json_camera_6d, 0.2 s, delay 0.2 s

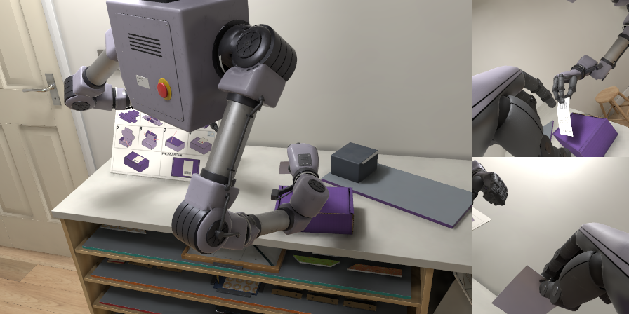R 161 11 1293, 5 10 99, -7 -99 11, 0, tips 15 40 123, 21 51 125, 5 50 124, -12 43 56, -28 40 51. L -38 -98 1414, 49 87 2, -55 29 78, 38, tips 15 -10 124, 24 -82 126, 5 -44 74, -11 -40 66, -27 -38 60. Base. Camera 829, -9 -88 -47
{"right": {"position": [0.161, 0.011, 1.293], "rotation": [-0.996, 0.075, 0.039, -0.070, -0.992, 0.108], "gripper": 0.000, "thumb": [0.015, 0.040, 0.123], "index": [0.021, 0.051, 0.125], "middle": [0.005, 0.050, 0.124], "ring": [-0.012, 0.043, 0.056], "little": [-0.028, 0.040, 0.051]}, "left": {"position": [-0.038, -0.098, 1.414], "rotation": [-0.674, 0.395, -0.625, -0.551, 0.294, 0.781], "gripper": 0.038, "thumb": [0.015, -0.010, 0.124], "index": [0.024, -0.082, 0.126], "middle": [0.005, -0.044, 0.074], "ring": [-0.011, -0.040, 0.066], "little": [-0.027, -0.038, 0.060]}, "base": [0.000, 0.000, 0.000]}

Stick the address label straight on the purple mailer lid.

{"right": {"position": [0.184, 0.022, 1.291], "rotation": [-0.995, 0.055, 0.087, -0.048, -0.995, 0.082], "gripper": 0.000, "thumb": [0.017, 0.051, 0.119], "index": [0.020, 0.042, 0.122], "middle": [0.005, 0.045, 0.121], "ring": [-0.012, 0.043, 0.056], "little": [-0.027, 0.040, 0.051]}, "left": {"position": [-0.038, -0.098, 1.414], "rotation": [-0.674, 0.395, -0.625, -0.551, 0.294, 0.781], "gripper": 0.038, "thumb": [0.015, -0.010, 0.125], "index": [0.024, -0.082, 0.126], "middle": [0.005, -0.044, 0.074], "ring": [-0.011, -0.040, 0.066], "little": [-0.027, -0.038, 0.060]}, "base": [0.000, 0.000, 0.000]}
